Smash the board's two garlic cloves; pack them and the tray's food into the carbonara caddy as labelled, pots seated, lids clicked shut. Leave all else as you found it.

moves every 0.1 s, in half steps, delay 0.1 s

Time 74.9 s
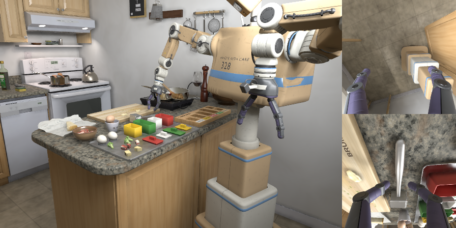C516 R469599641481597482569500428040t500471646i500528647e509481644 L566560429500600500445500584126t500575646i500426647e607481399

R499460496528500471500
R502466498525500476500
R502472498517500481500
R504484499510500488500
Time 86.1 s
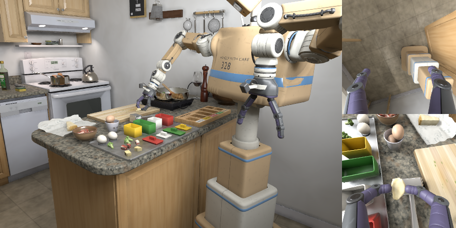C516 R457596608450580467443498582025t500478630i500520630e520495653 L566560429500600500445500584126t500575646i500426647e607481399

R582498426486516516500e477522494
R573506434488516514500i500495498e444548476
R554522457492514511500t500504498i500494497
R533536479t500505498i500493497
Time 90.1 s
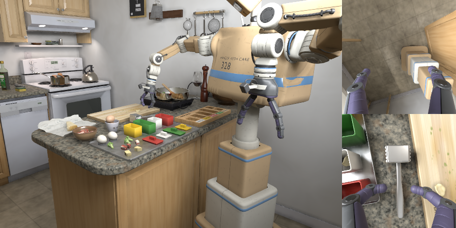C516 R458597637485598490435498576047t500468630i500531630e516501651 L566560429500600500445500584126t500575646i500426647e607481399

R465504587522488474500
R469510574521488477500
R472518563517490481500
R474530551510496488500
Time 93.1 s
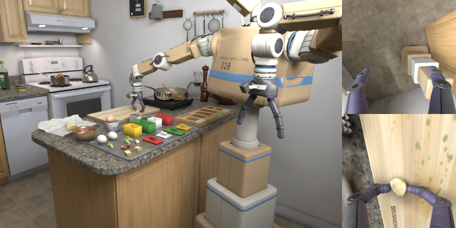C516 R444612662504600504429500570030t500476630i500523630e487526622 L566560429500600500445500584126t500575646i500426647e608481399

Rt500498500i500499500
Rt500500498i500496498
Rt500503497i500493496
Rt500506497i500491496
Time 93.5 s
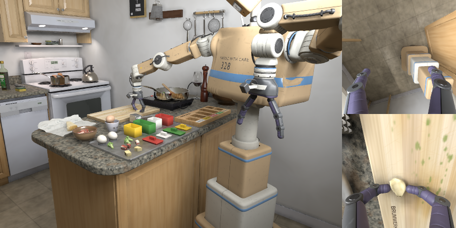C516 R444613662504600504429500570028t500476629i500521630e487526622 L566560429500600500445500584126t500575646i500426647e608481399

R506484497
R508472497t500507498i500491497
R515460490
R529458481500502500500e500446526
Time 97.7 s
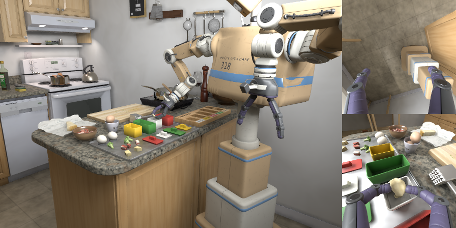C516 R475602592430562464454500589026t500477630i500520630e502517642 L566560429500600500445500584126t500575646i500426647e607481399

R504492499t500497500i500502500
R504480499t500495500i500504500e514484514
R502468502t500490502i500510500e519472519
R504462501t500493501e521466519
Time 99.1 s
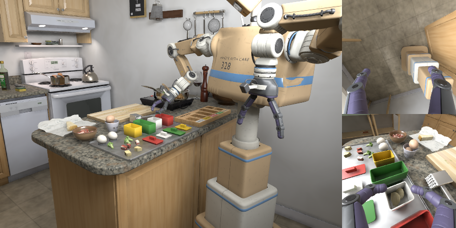C516 R475594593430562464454500589049t500467631i500532632e507509646 L566560429500600500445500584126t500575646i500426647e607481399

Rt500468511i500536510
Rt500476504
Rt500486499i500512499
Rt500493499
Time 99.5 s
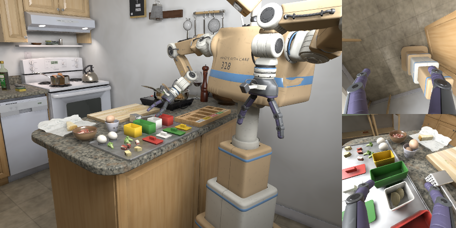C516 R475594593430562464454500589124t500431647i500572647e507509646 L566560429500600500445500584126t500575646i500426647e607481399

Rt500496499i500501500
hold
hold
hold
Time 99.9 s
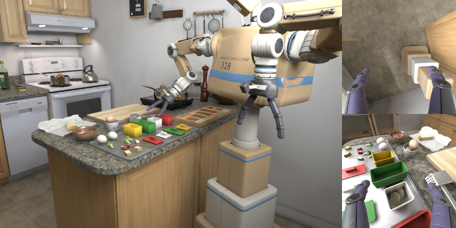C516 R475594593430562464454500589126t500425646i500574646e507509646 L566560429500600500445500584126t500575646i500426647e607481399

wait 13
Re500502500
Rt500501500i500498500e500502500
R494496485500502500500t500513500i500488500e495508495
R480496461502506498500i500488500e515518508 Le498500500
R465496433501512496500t500511500i500489500
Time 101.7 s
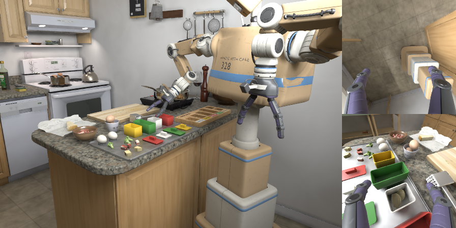C516 R474594590430562465455500589118t500432647i500567647e507510646 L566560429500600500445500584126t500575646i500426647e607481399

R447494407505518493500t500507500i500489500
R425488384505526493500t500505500i500489500
R403480376509532493500t500505500i500489500
R388470380511538492500t500506500i500489500
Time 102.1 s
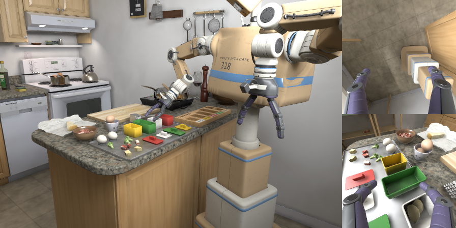C516 R470597571433566465457505590092t500443646i500552647e509523644 L566560429500600500445500584126t500575646i500426647e607481399

R382464393513538494500t500507500i500489500e534670422
R403464414510530498500t500508500i500489500e528662392
R440480428504518497500t500508500i500495500e518626386
R476492451502508498500t500508500i500495500e508570422
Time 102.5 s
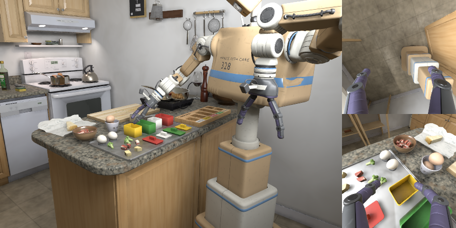C516 R451593553431570484477500597072t500452646i500541647e515554626 L566561429500600500445500584126t500575646i500426647e607481399

R494496477t500508500e503526465
Rt500498500i500499500e500506490
Rt500501500i500492499e498500498
Rt500504500i500499500e498500498
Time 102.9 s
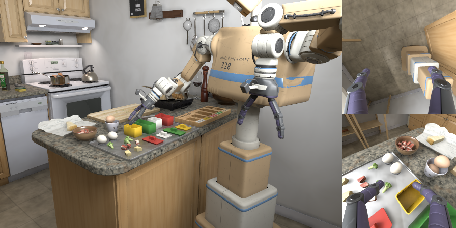C516 R450593550431570485478499598066t500456646i500539647e516557622 L566560429500600500445500584126t500575646i500426647e608481399

Rt500506499i500494499
R502496500t500510499i500490499
Rt500513498i500484497
R502492502t500499500i500505500 L502492502
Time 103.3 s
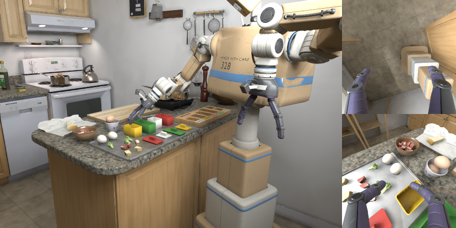C516 R449592550431570485478499597044t500466645i500528645e515557622 L566560429500600500445500584126t500575646i500426647e608481399

R502480502e522504484 L502480502e498480500
R504462499i500513502e523490480 L502464502e498464500
R504448501500500500500e515474481 L502450500e500454500
R500444502e507470483 L502444500e500452502
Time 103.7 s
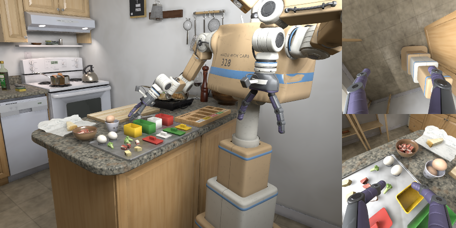C516 R450587550431571484477500597058t500462646i500537646e519557619 L566556429500600500445500584126t500575646i500426647e608477399

R500450502e504466485 L502448502e500454500
R500454500e498462486 L502454502e498458500
R500456502e500462486 L502456502e498458500
R500456502e503466483 L502456502e498458500
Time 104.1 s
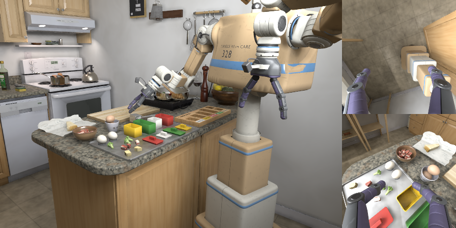C516 R450576550431570484477500597060t500461646i500538647e521548616 L566544429500600500445500584126t500575646i500426647e608465399

R502466502e516476475 L502466502e496464499
R502482502e520492473 L502482502e496480499
Re513502480
hold
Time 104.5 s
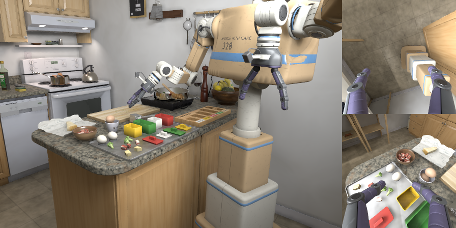C516 R450572550431571484477500597060t500461646i500538647e524546612 L566540429500600500445500584126t500575646i500426647e607461399

hold
hold
hold
B502503497
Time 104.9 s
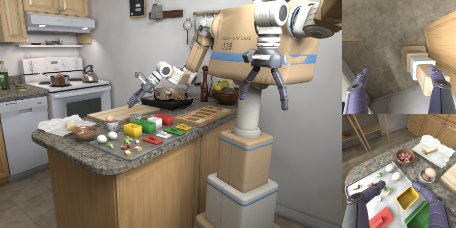C516 R449572550431570484477500597060t500461646i500538647e524546612 L566540429500600500445500584126t500575646i500426647e608461399

B506508491
B511515484
B516522477
B521529469
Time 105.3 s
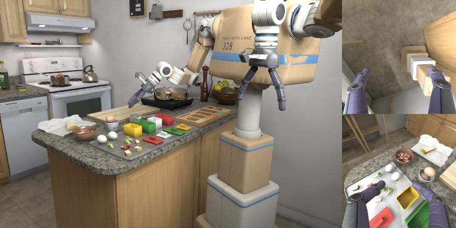C516 R450572549430570487482500598060t500461646i500538647e527546607 L561540424500600500449500586126t500575646i500426647e602461391

B525535463
B529540458
B533545453
B537549447
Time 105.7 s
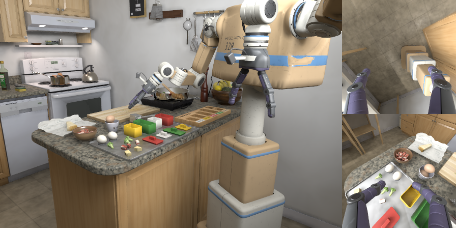C516 R452572545429570496493500600060t500461646i500538647e535546594 L547540407500600500459500591126t500575646i500426647e583461371

B539552444
B541554441
B543557438
B544558437
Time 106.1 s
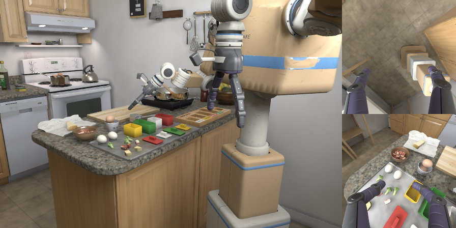C516 R454572540429570508510500599060t500461646i500538647e544546574 L525540388500600500475500597126t500575646i500426647e554461346

B546560435
B546560435
B545559436
B543556439
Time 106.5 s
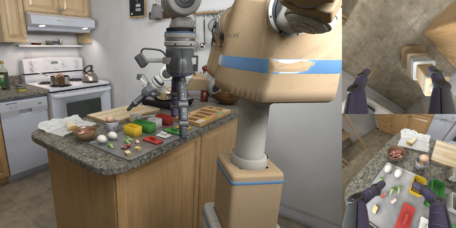C516 R455572533432570521529499596060t500461646i500538647e550546551 L496540371500600500494500600126t500575646i500426647e517461325

B541554442
L505496506 B539552444
B535546450
B532543454
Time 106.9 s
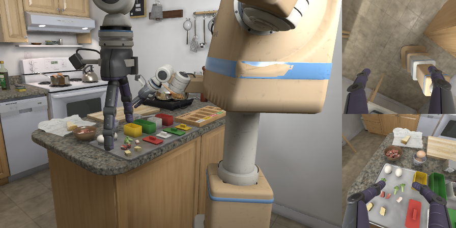C516 R455572528436570531544500590060t500461646i500538647e552546530 L469540361500600500510500600126t500575646i500426647e483461312

B528538460
B524533465
B518525473
B514519479
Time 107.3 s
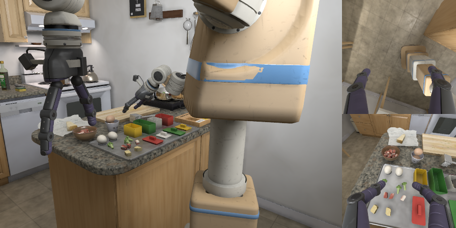C516 R454572525440570538553499585060t500461646i500538647e551546517 L451540357500600500520500598126t500575646i500426647e460461307

B509513486
B504507493
hold
hold
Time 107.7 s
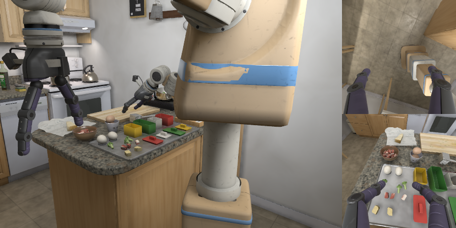C516 R454572524441570539555500583060t500461646i500538647e551545514 L447540357500600500523500597126t500575646i500426647e454460306

hold
hold
hold
hold
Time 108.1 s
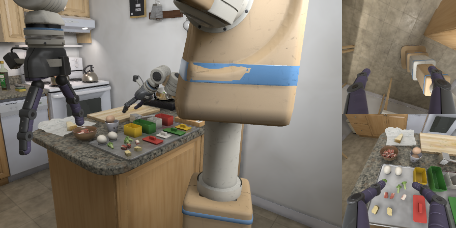C516 R454572525441570539555500584060t500461646i500538647e550546514 L447540357500600500523500597126t500575646i500426647e454461306

hold
hold
R508520488498496496500t500505500i500495500
R514544476496492492500
R523568467494488488500i500495500
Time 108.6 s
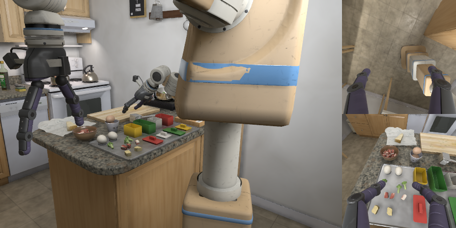C516 R455575523442572537553499585056t500463646i500536647e553549506 L447540357500600500523500597126t500575646i500426647e454461306

R527582461491486484500t500505500i500495500
R531584456491486484500t500502500i500497499
R530578453490484486500t500506499i500491498e520506443
R527560458492486487500t500502500i500496499e515502464
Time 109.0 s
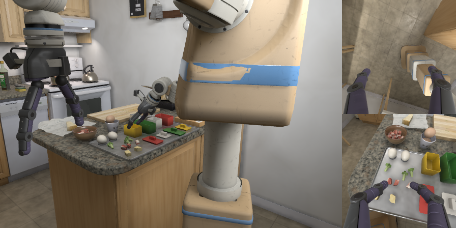C516 R459590516446579529546499589047t500468646i500531647e557553490 L447540357500600500523500597126t500575646i500426647e454461306

R524542465494490491500t500506499i500491499e510500475
R516522477496494495500t500499501i500502501
Ri500503501
Ri500505501
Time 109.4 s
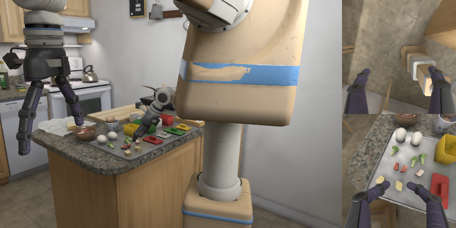C516 R464600508450584521539500592037t500472646i500526646e561553485 L447540357500600500523500597126t500575646i500426647e454461306

R502498501t500499500
hold
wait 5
R503498502
hold
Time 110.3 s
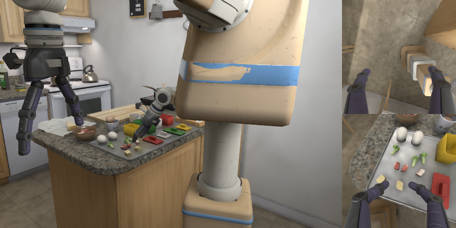C516 R464600508450584521539500592043t500470646i500529646e561553484 L447540357500600500523500597126t500575646i500426647e454461306

hold
hold
R502522501t500505500i500495500
R503548502
R503558502t500505500
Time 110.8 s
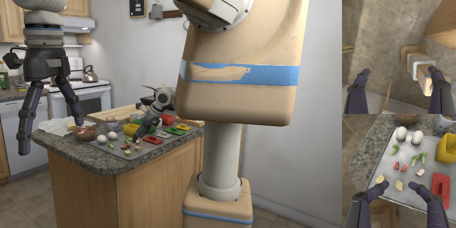C516 R464602509450584521539500592041t500471646i500529646e560553484 L447540357500600500523500597126t500575646i500426647e454461306

R503552502t500505500i500495500
R503532499t500505500i500495500
Rt500505500
Rt500505500i500495500
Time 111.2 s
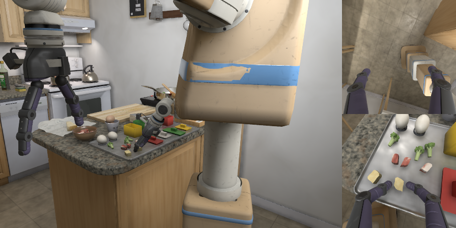C516 R464613509450584521539500592027t500478646i500522646e560553483 L447540357500600500523500597126t500575646i500426647e454461306

Rt500505500i500495500
Rt500505500i500495500
R502498501t500505500i500495500
Rt500502499i500496499
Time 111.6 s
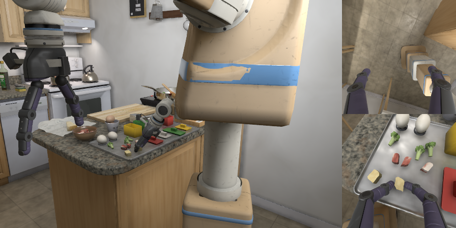C516 R464613509450584521539500592018t500483646i500518647e560553483 L447540357500600500523500597126t500575646i500426647e454461306

Rt500505498i500491497
Rt500508496i500486494
R502496501i500487495
R502482501t500509497i500486495
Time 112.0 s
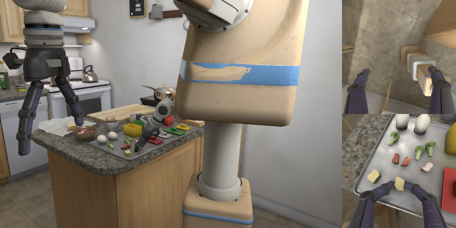C516 R464613509450584521539500592016t500484646i500517646e560553483 L447540357500600500523500597126t500575646i500426647e454461306

R502466501e500500510
R501448506
R499436512
R492428529
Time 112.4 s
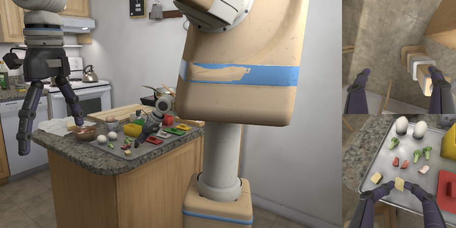C516 R464605510450584521539500592016t500484646i500517646e560553484 L447540357500600500523500597126t500575646i500426647e454461306

R485432553
R477456579
R474484594501502498500
R473498598
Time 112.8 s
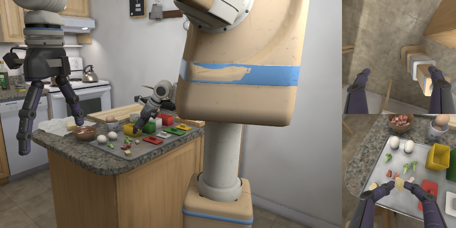C516 R460594522450584521539500592016t500484646i500517646e546554479 L447540357500600500523500597126t500575646i500426647e454461306

R476498602500500500500
R474498604
R475498599
R475500599
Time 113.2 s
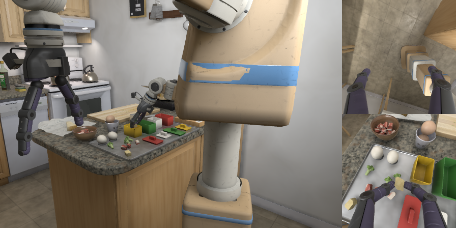C516 R454595543450584521539500592016t500484646i500517646e530552488 L447540357500600500523500597126t500575646i500426647e454461306

R477504593
R480510578
R487516557
R496512531
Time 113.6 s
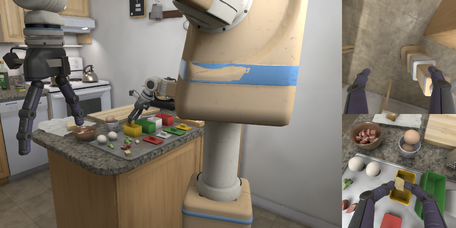C516 R448597560450584521539500592016t500484646i500517646e524547501 L447540357500600500523500597126t500575646i500426647e454461306

hold
hold
hold
hold
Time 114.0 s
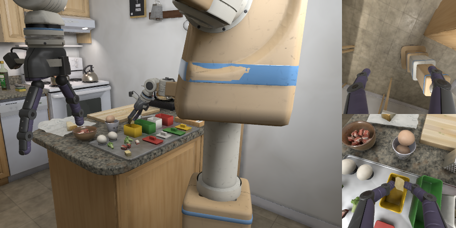C516 R448598563450584521539500592016t500484646i500517646e524547503 L447540357500600500523500597126t500575646i500426647e454461306

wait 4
R502496497
hold
hold
hold
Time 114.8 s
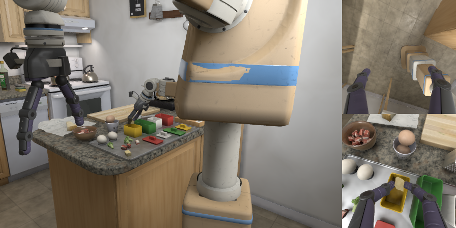C516 R448598563450584521539500592016t500484646i500517647e524547502 L447540357500600500523500597126t500575646i500426647e454461306

Rt500504499i500493498
R503494499t500501500i500499500
Rt500498500i500502500
R502492494500502500500t500496500i500504500
R504486473500508500500t500491499i500508499
R506480449500516500500t500491500i500508500
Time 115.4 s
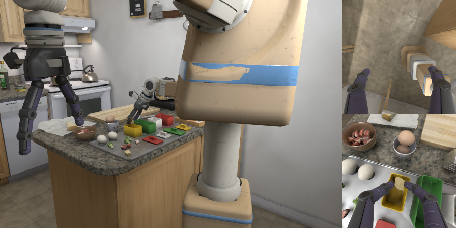C516 R448597561451584522541500591025t500479646i500521647e524548500 L447540357500600500523500597126t500575646i500426647e454461306

R509482421502524501500t500494500i500505500
R508488404502530501500t500498500e561524464
R508492394500532500500e568514493
R509496389500532500500e558502528
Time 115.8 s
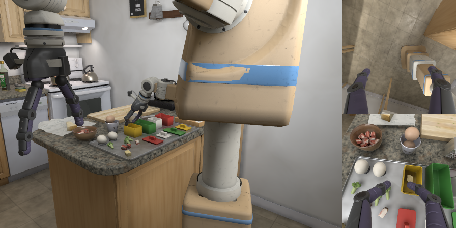C516 R450595543456584532558499581035t500474646i500525647e536552493 L447540357500600500523500597126t500575646i500426647e454461306

R508498394500530500500e533490557
R508502396499528502500e498476577
R506500400497528501500e460464582
R508500404498528499500
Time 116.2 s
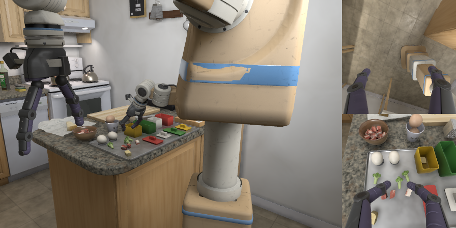C516 R451595521463584540574501567035t500474646i500525647e538548508 L447540357500600500523500597126t500575646i500426647e454461306

R510502405499528497500
R508508411501528498500
R507514420500526500500
R505520433500522500500
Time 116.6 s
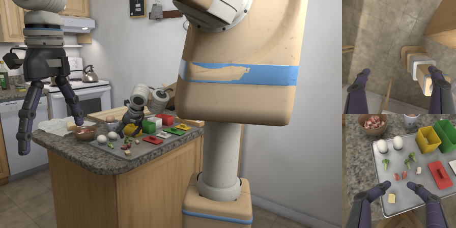C516 R453598503472583547586500551035t500474646i500525647e520540513 L447540357500600500523500597126t500575646i500426647e454461306

R503518453498516499500
R500506478
hold
hold
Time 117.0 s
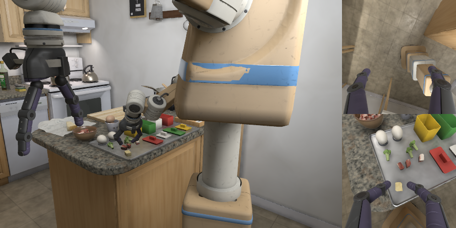C516 R453601497476584549589500545035t500474646i500525647e515541508 L447540357500600500523500597126t500575646i500426647e454461306

hold
hold
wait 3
R503498502
hold
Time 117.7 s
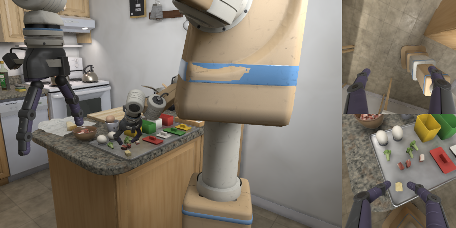C516 R453600497476584549589500545035t500474646i500525647e515541508 L447540357500600500523500597126t500575646i500426647e454461306

hold
hold
R503520499t500505500i500495500
R503546499
